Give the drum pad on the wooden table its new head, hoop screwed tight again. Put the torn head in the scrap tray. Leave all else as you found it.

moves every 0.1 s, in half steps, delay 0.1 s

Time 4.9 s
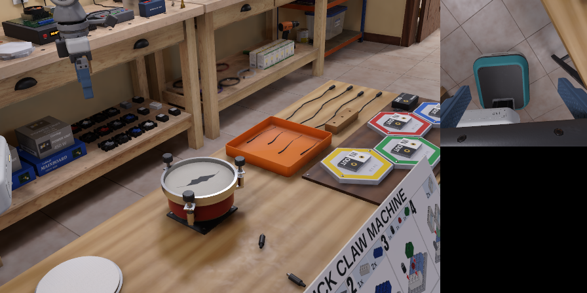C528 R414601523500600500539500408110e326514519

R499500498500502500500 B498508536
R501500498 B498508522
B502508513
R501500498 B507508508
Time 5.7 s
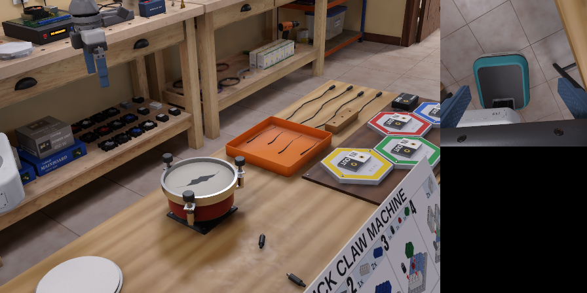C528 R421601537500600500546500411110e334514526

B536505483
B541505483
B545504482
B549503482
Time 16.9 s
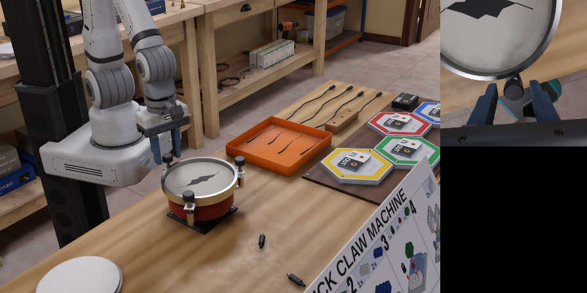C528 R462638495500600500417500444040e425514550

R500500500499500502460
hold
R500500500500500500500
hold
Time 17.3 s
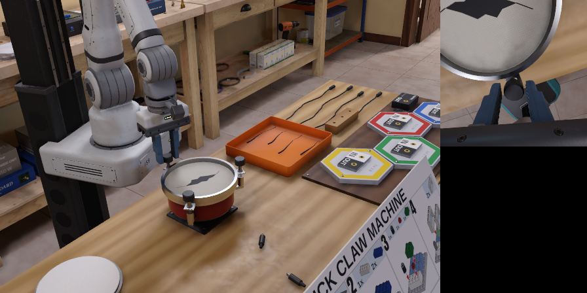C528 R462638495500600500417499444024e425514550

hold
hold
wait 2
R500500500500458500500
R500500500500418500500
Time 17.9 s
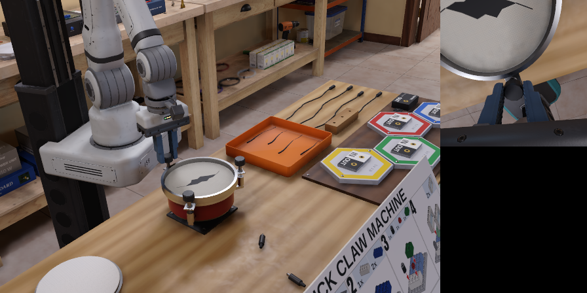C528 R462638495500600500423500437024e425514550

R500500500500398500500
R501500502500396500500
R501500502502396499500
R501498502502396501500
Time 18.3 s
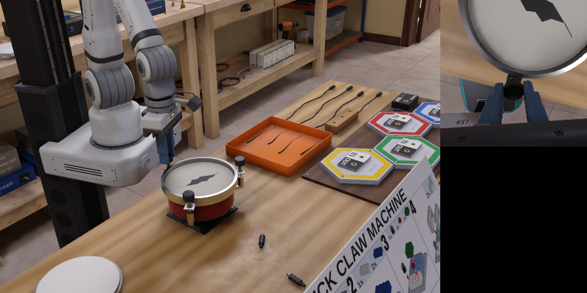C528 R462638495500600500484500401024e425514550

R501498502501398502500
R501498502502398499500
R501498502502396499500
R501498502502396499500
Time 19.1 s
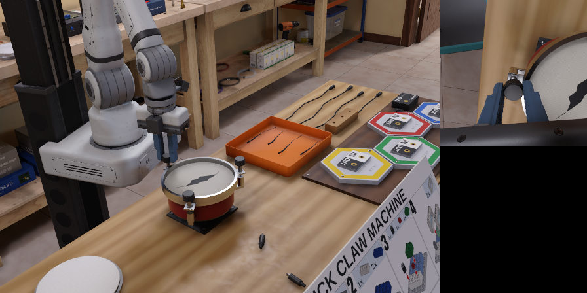C528 R462638495500600499597500474023e425514550

R501498502502396499500
R501498502500404500510
R501498502500438500509
hold
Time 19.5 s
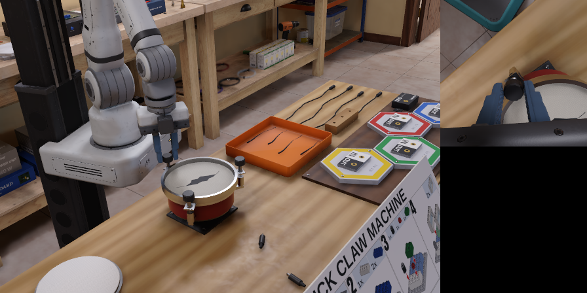C528 R462638495500600499593500536033e425514550

hold
R500500500501508502500
R500500500500546500500
R500500500500588500500
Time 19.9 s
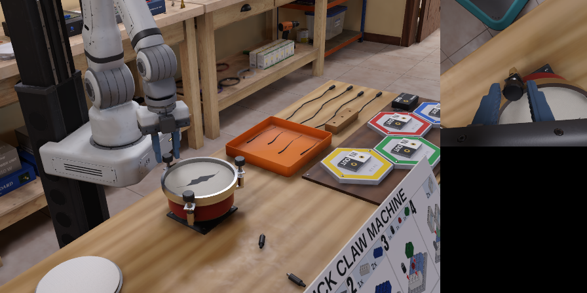C528 R462638495500600500597500526032e425514550

R498500501500612500500
R500500500500618500500
R500500500500618500500
R500500500500618500500
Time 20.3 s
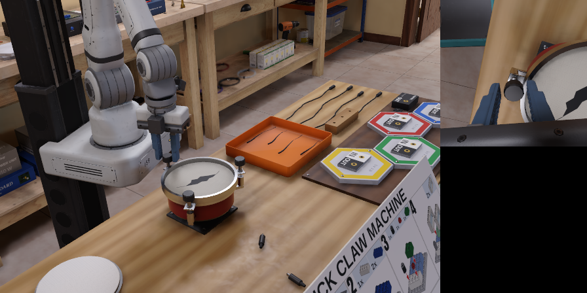C528 R462638495500600500585500448032e425514550

R500500500500618500500
R500500500500618500500
R500500500500618500500
R500500500498618501500
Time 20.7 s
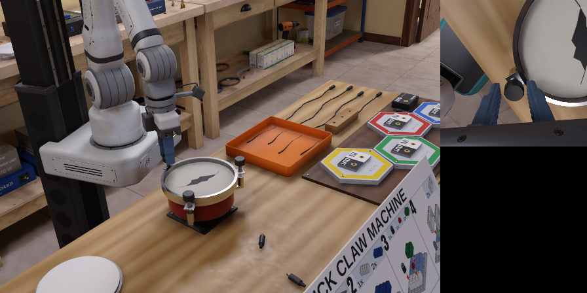C528 R462638495500600500518500402032e425514550

R500500500498618501500
R500498500500618500500
R500498500500618500500
R500500500500618500500
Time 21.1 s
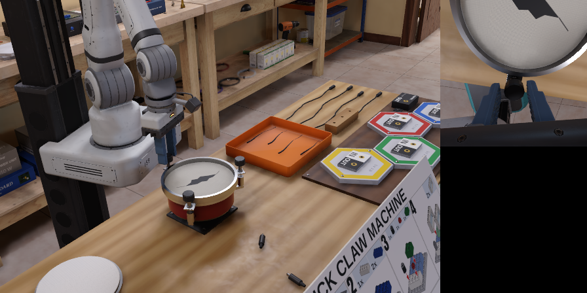C528 R462638495500600500439500421032e425514550

R500500500500618500500
R500500500500618500500
R500500500500618500500
R500500500500618500500
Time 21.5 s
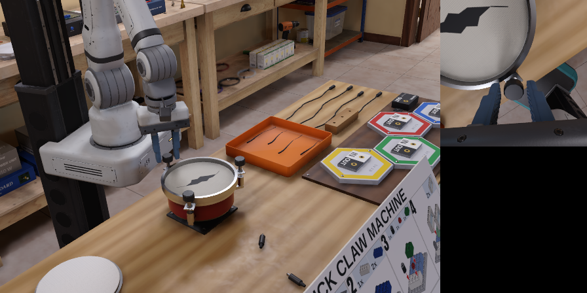C528 R462638495500600500400500492032e425514550

R500500500498618501500
R500500500498618501500
R500500500500618500500
R500500500499618498500
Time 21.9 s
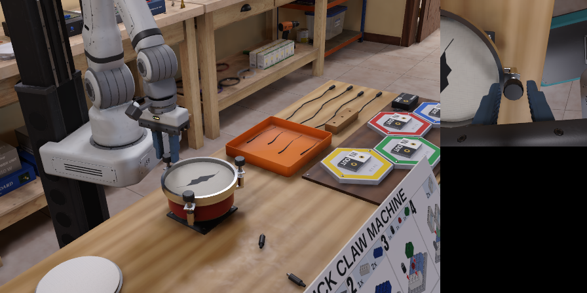C528 R462638495499600500427500569032e425514550

R500500500500618500500
R500498500498616501500
R500498500498616501500
R500500500500618500500
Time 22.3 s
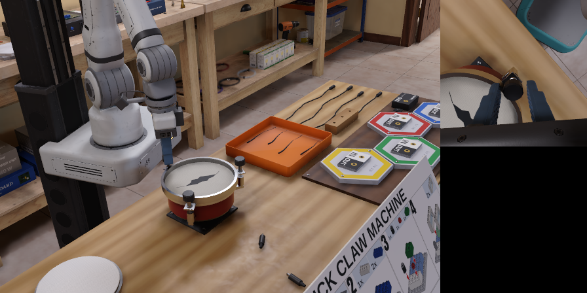C528 R462638495499600500501500600032e425514550

R500500500500618500500
R500500500500610500500
R500500500498572501500
hold
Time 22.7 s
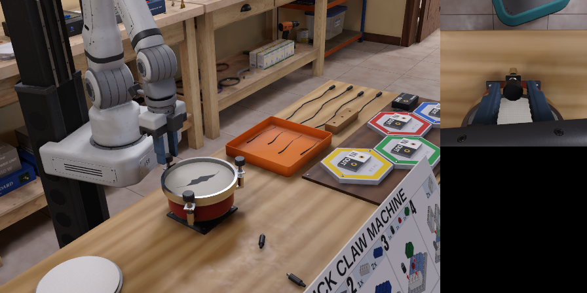C528 R462638495500600500567500574032e425514550

R500500500500504500500
R500500500500500500468
hold
R500500500
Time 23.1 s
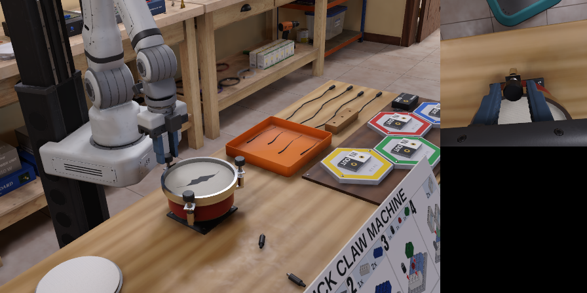C528 R462638495499600500569501573025e425514550

hold
hold
hold
R501500502500454500500
R501500502502406499500
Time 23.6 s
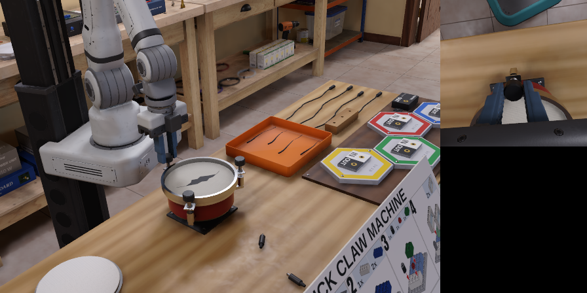C528 R462638495499600500561501580024e425514550

R501500502502384499500
R501500502502382499500
R501500502502382499500
R501500502502380499500
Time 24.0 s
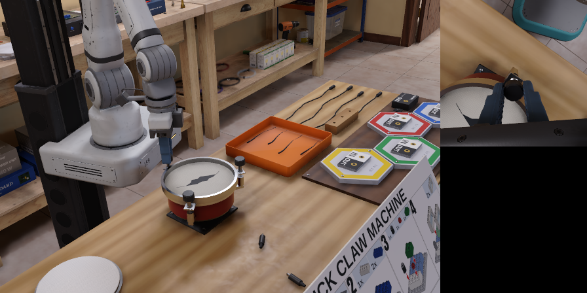C528 R462638495500600499483501598024e425514550

R501500502502380499500
R501500502502382501500
R501500502502382501500
R501500502502382501500
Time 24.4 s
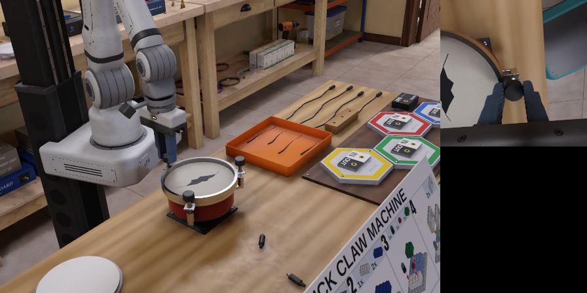C528 R462638495500600499415500553024e425514550

R501500502502382501500
R501500502502382501500
R501500502501382502500
R501500502501382502500
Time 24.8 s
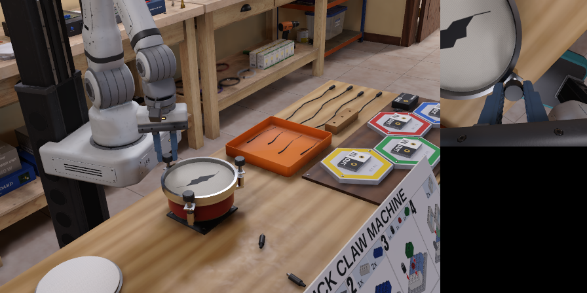C528 R462638495500600499404500473024e425514550

R501500502501382502500
R499500502501382502500
R499500502501380502500
R499500502501382502500
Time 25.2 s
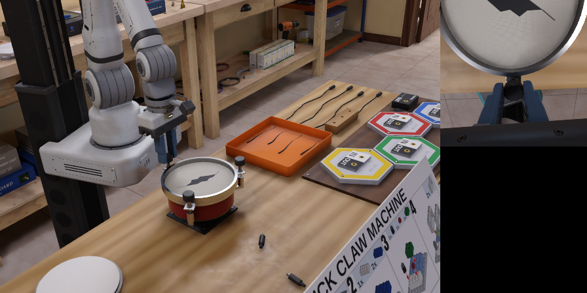C528 R462638495500600500456500410024e425514550

R499500502501382502500
R499500502501382502500
R499500502501382502500
R499500502501382502500
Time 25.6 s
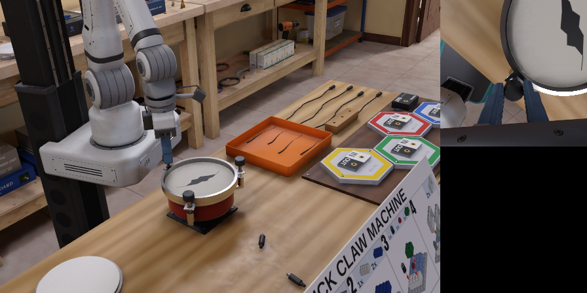C528 R462638495500600500537500407024e425514550

R500500500500382500500
R500500500502382499500
R500500500501382502500
R500500500500382500500
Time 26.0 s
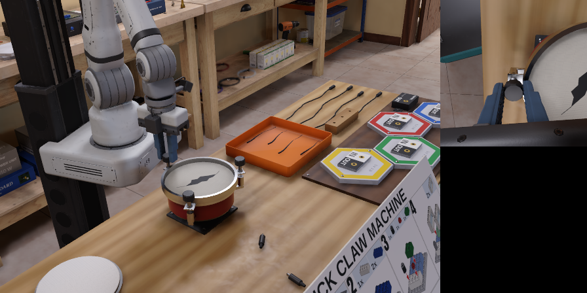C528 R462638495500600500594500465024e425514550

R500500500500382500500
R500500500501388502510
R500500500500428500508
R500500500500472500500
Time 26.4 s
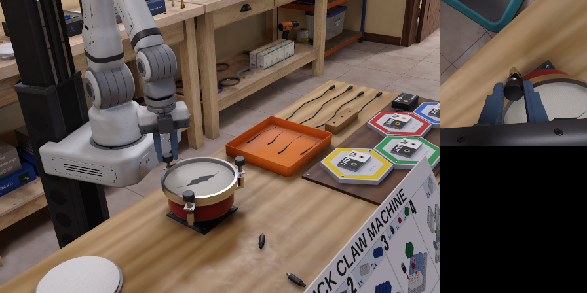C528 R462638495500600500593500536029e425514550

hold
R500500500500508500500
R500500500500546500500
R500500500500588500500
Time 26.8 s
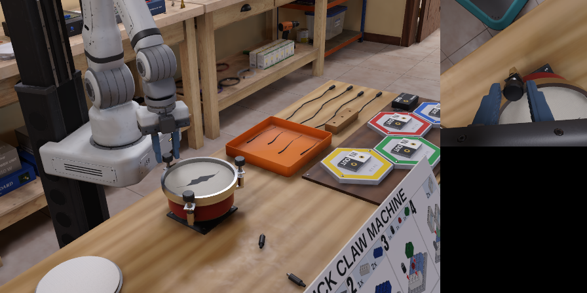C528 R462638495500600500597500526032e425514550

R500500500500612500500
R500500500500618500500
R500500500500618500500
R500500500500618500500
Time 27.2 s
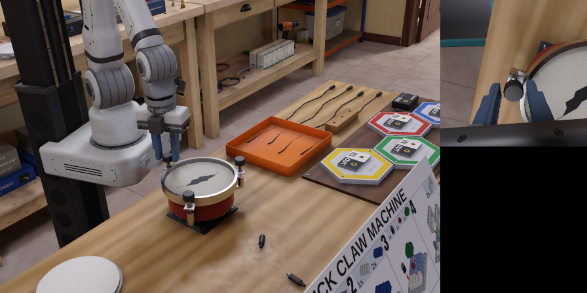C528 R462638495500600500585500448032e425514550

R500500500500618500500
R500500500500618500500
R500500500500618500500
R500500500500618500500
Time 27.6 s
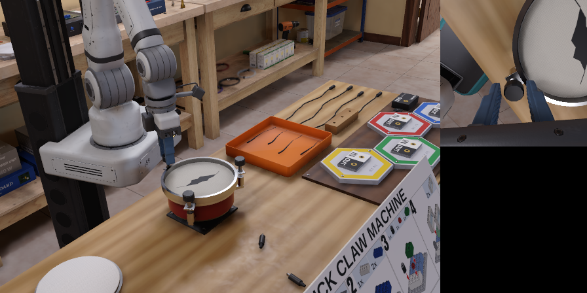C528 R462638495500600500518500402032e425514550

R500498500500618500500
R500498500500618500500
R500500500500618500500
R500500500500618500500
